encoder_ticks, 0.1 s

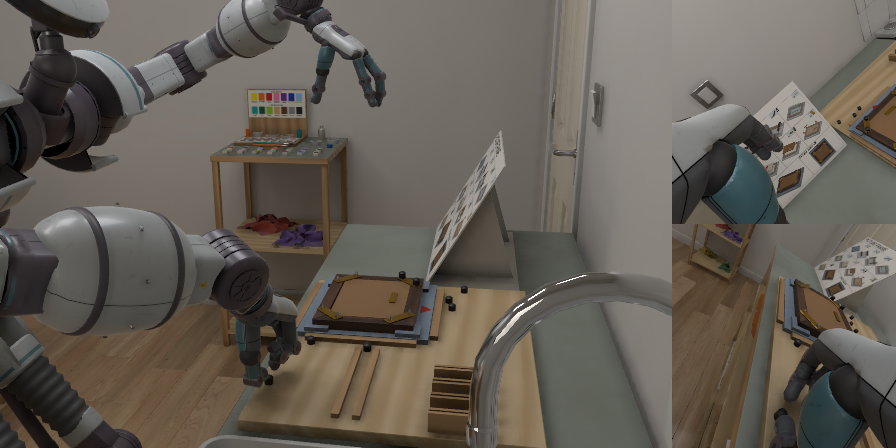R joints 120 69 -109 124 98 -39 -28, 554 -183 32, 0 3 -100, 27 96 3, 9, tips 24 38 133, 26 79 136, 9 55 93. L joints 83 95 -27 119 98 -76 14, 553 475 371, 0 0 -100, -97 25 0, 119, tips 21 14 152, 30 -130 154, 6 -130 154. Torso joints 417. Base. Camera 855 -1153 574, -19 94 -29, 98 19 -2
3411,2830,810,3464,3161,1605,1732,9,24,38,133,26,79,136,9,55,93,2991,3131,1741,3403,3160,1186,2202,119,21,14,152,30,-130,154,6,-130,154,417,0,0,2048

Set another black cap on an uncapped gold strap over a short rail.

3399,2827,809,3458,3161,1611,1717,8,24,38,133,25,80,136,9,55,93,2991,3131,1741,3403,3159,1186,2202,119,21,13,152,30,-130,154,6,-130,154,417,0,0,2048
